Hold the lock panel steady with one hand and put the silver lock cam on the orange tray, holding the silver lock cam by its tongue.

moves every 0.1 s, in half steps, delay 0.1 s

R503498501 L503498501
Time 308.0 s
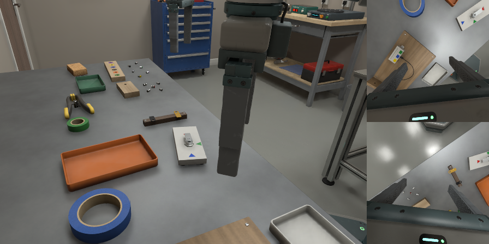C530 R498555477500600500470500405128e573498517 L520554332500600500530500595128e581500274

R504500494497502499500 L501500508500502500500
R505504485497508497496 L499502520500508500487
R507512469493516494500 L493508542501516502500
R509522449490526491495 L488516565503528503487
R509530433485534489500 L484522587503536503500
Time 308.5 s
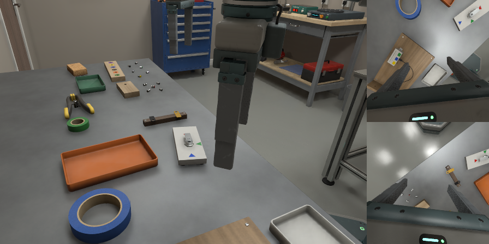C530 R498556474502600498464499407119e573499515 L519555336500600500535500593103e579499275

R511534422481538486495 L482526598503540503486
R510536418481540486500 L482526603503542503500
R511534416481540484495 L482526605503542503486e435488557
R511534416481540484500 L482526605503542503500
R511534416481540484495 L480526603504542505486
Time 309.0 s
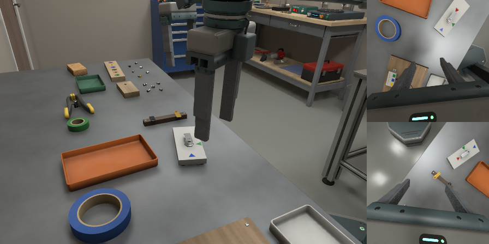C530 R500563457510598483439493421109e570505507 L514561356499600503561499579074e567498285

R511536416481542486500 L480528603504542505500
R509536416481542486495 L480526603506542504486
R510536418481542486500 L482528605505544502500
R509538421481540484497 L482528605503544503490e441506576
R509542421481540484500 L482532603504542505500e445506577
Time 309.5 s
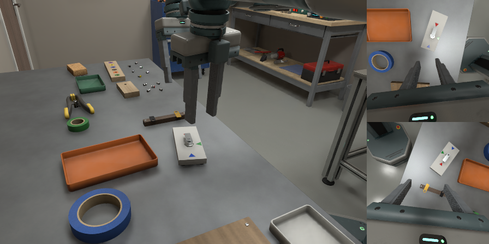C530 R501571439513593467417492444096e569514501 L509568378498600506583498556036e554497298

R507544423481540486500 L483538600504542505500
R506550426481542486500 L482548594504542505500
R506552430481542486500 L484556589503542503500
R505554439481540486500 L487564574503540503500
R505552448482536488500 L491568558503536503500
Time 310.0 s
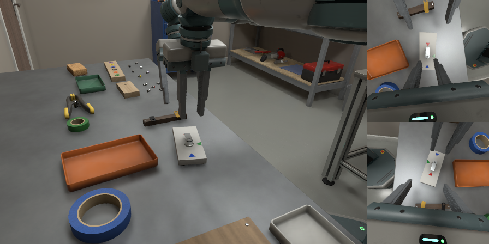C530 R502582423511586451404496472096e569525498 L505578398499600508596499527036e543500314

R506546461485526491500 L495562536503526503500
R506536472 L498548522
R506524482 L503528512
L502512506
hold
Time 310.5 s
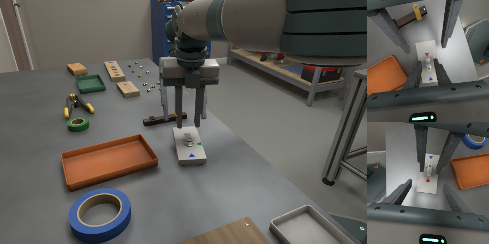C530 R502591416508582443401500486096e571534498 L504589404499599510599500513036e540507321

hold
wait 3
R505496502 L504496500
R506494504
hold
hold
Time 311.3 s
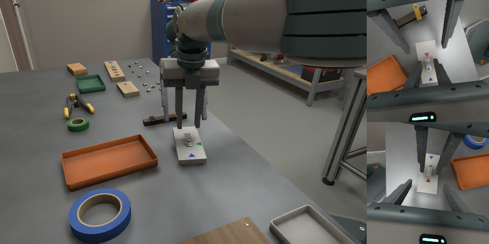C530 R503591416508582443401500486096e571535498 L504589404499599510599500513036e540507321

hold
R503512501500502500500 L503502501e498498505
R503528501 L503510501
R503542501 L503514503500502500500
R503544501 L503516503
R503538501 L503514501
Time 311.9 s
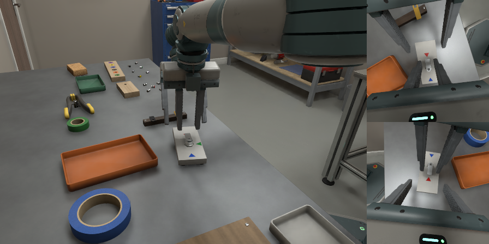C530 R503595416508582443401500487096e572537498 L504590404499599510599500513036e539507321

R503528501 L503510501
R503516501 L503504501
R504508500
L503500501
hold
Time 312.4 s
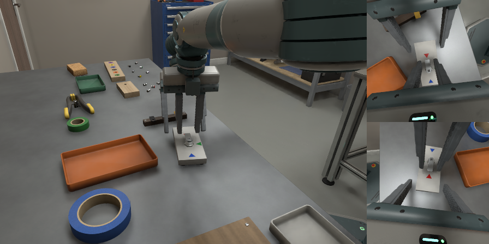C530 R502601416508582443401500487096e572540496 L504593405499599510599500513036e539508321

R503498501500500500460
R503498501500500500460
R503498501500500500460
R504498500501500502490
R504498500501500502490
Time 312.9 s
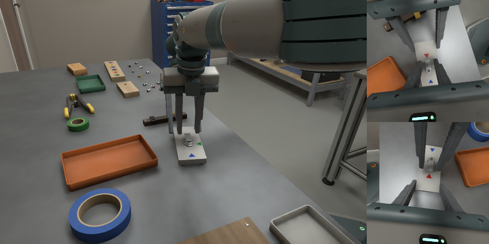C530 R502601416508582443401500487069e572540496 L504593405499599510599500513036e539508321

R504498500500500500490
hold
hold
hold
hold
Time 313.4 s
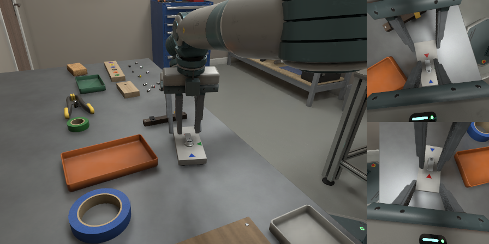C530 R502601416507582443401500487069e572540496 L504593405499599511599500513036e539508321

hold
L503504501
R503500501 L503510501
L503514501499500503500
L501512502
L501508502
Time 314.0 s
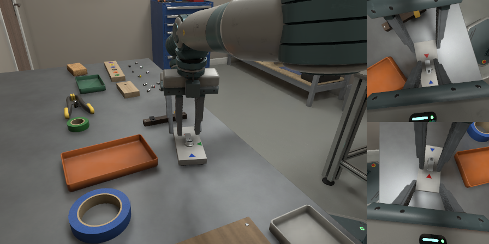C530 R502601416508582443401500487069e572540496 L504594405499599510599500513036e539509322

L503504501500500500500
hold
hold
L503498501500500500464
hold
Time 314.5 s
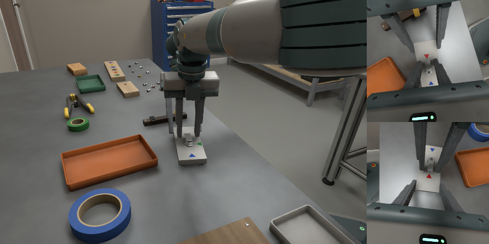C530 R502601416508582443401500487069e572540496 L504596405498599510599501513036e539510322

hold
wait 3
L503494501
L503488501
L503478501
L497464499
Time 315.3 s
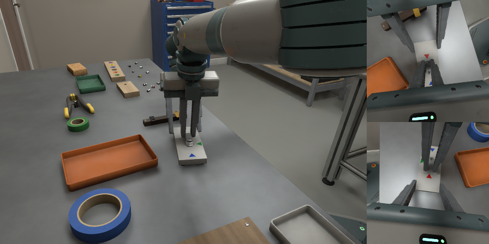C530 R502601416508581443401500487069e572540496 L504596404498599510599500513015e539510322

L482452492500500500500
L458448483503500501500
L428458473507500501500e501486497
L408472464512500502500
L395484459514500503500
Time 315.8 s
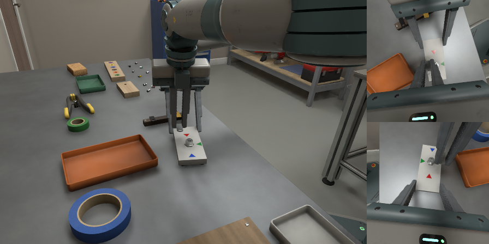C530 R502601416508582443401500487069e572540496 L496587401498599513599500512015e540507320

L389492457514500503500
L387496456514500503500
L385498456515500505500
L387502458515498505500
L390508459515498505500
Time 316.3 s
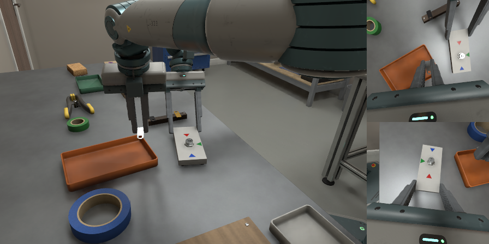C530 R502601416508582443401500487069e572539496 L472586392498597524599499512015e539510322

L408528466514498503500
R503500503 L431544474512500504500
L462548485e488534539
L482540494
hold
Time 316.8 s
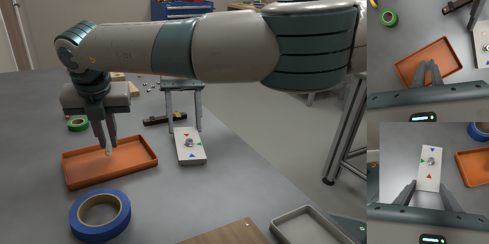C530 R502601416508582443401500487069e572539496 L455593386497595533599499512015e536517330

L501508502
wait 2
L504498500
hold
L504504500
L505518502
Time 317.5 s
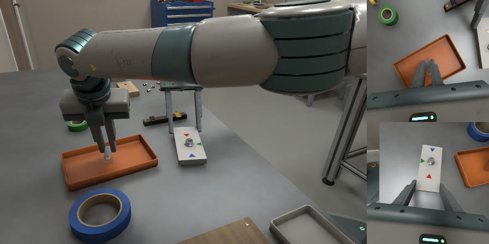C530 R502601416508582443401500487069e572540496 L455595386496595532599500512015e536518331

L505530502
L505534502
L503528501
L503518501
L503510501
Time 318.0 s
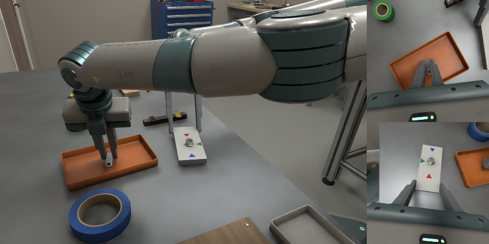C530 R502601416508582443401500487069e572540496 L455601386496595532599500512015e536521332

hold
hold
hold
hold
L503498501
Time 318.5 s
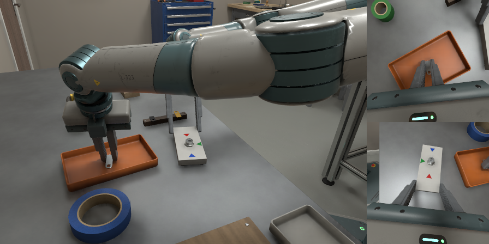C530 R502601416507582443401500487069e572540496 L455602386496595532599500512015e536522332

hold
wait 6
L503498501500500500521
hold
R503500503500500500526
L505492502
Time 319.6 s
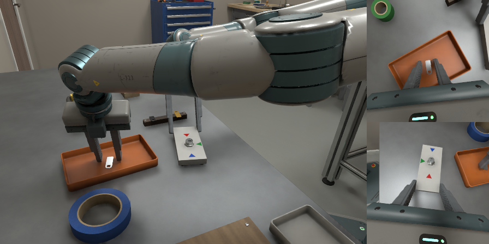C530 R502601416508582443401500487069e572540496 L455602386496595532599500512036e536522333

L505488502
L504472500
R504494500 L504454500
R504486500 L504434500
R503472501 L504420500
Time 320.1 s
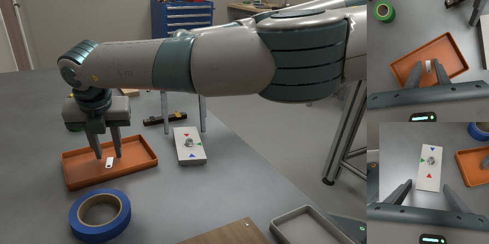C530 R502602416508582443401501487095e572540496 L455599386496595532599500512036e536521331

R502446506 L504414500
R503418512 L503410501
R501398519 L503414503e495456509
R501388528 L503420503
R501402528 L504436500
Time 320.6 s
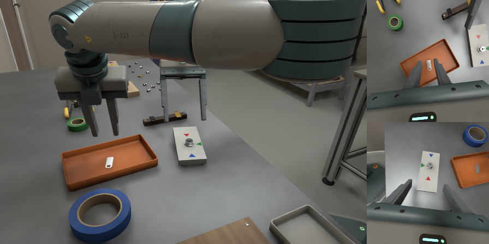C530 R502590418507582443401500487095e571534500 L455582386496594532599500512036e536512329

R499424524 L504452500
R502454514 L504472500
R503474507 L503486501
hold
hold
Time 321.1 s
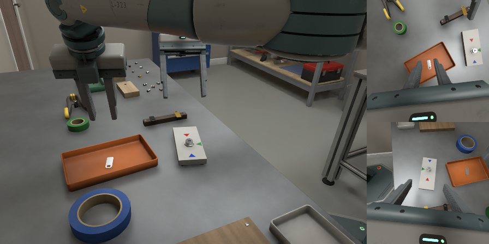C530 R502575422507582443401500487095e570526503 L455573385496595532599500512036e536507329

hold
R503498501
hold
L505496502
hold
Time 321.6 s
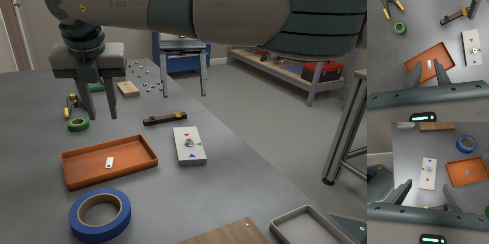C530 R502575422508582443401500487095e570526504 L455572386496595532599500512036e536507329

hold
hold
hold
hold
hold
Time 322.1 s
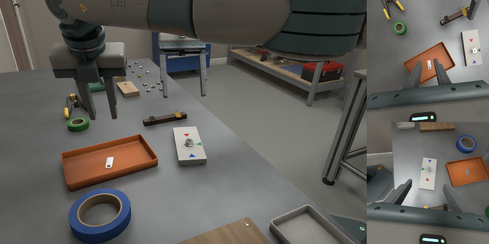C530 R502575422508582443401500487095e570526503 L455572386496595532599500512036e536507329

done
